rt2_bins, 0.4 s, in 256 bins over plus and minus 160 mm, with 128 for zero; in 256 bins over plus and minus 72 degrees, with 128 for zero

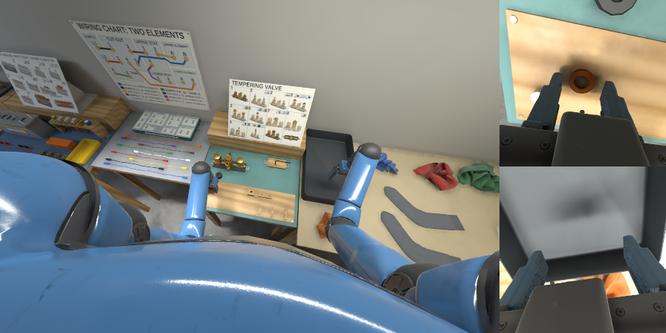R 530 -360 142, 0 0 -100, 0 -100 0, 94. L 396 284 27, 0 0 -100, 0 -100 0, 48. Base. Head 11 60. Camera 95 12 882, 49 9 -87, 19 -98 0

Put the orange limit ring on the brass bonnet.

0 128 128 128 128 128 128 0 127 128 118 128 128 128 124 128 128 128 128 128
